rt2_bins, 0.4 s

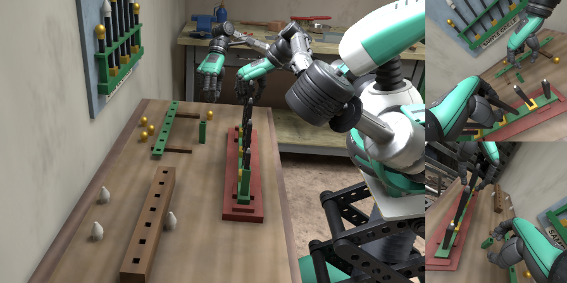R 558 -195 162, -4 10 -99, 31 95 9, 32, tips 15 24 124, 24 71 125, 6 70 125, -10 40 66, -21 39 59. L 456 -66 210, 2 -4 -100, -100 -3 -2, 12, tips 15 -27 124, 15 -63 126, 7 -45 64, -10 -42 57, -22 -41 52. Base. Camera 497 935 615, 5 -88 -48, -100 -8 5

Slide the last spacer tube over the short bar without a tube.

0 147 158 93 112 121 165 170 128 128 128 128 128 128 128 128 128 128 128 128 128 128 128 128 129 173 126 127 126 224 128 126 128 128 128 128 128 130 134 128 131 132 129 130 132 128 128 128
